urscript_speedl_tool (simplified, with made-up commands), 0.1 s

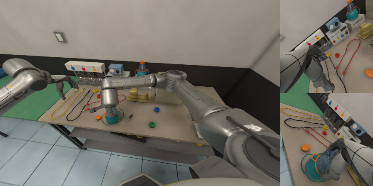R -194 508 385, 1 100 -1, -42 1 91, 62, tips 12 11 133, 25 88 135, 6 90 134, -11 85 131. L -434 385 438, 0 100 0, -10 0 -99, 87, tips 10 1 134, 25 -102 136, 7 -103 136, -11 -103 132. Base. Head -18 42. Camera 603, 0 67 74, 100 0 0

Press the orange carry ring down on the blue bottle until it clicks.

right: speedl(in_tool([-0.001, 0.004, -0.060, 0.00, 0.00, 0.00]), a=5)
right: rq_move(101)
right: set_thumb([0.000, -0.015, 0.000])
right: set_index([0.001, 0.012, 0.000])
right: set_middle([0.000, 0.016, -0.004])
right: set_ring([0.000, 0.000, 0.000])
left: speedl(in_tool([-0.004, -0.005, 0.005, 0.00, 0.02, 0.00]), a=5)
left: rq_move(39)
left: set_thumb([0.000, 0.000, 0.000])
left: set_index([0.000, 0.000, 0.000])
left: set_middle([0.000, 0.000, 0.000])
left: set_ring([0.000, 0.000, 0.000])
set_base([0.000, 0.000, 0.00])
set_head([0.00, 0.00])
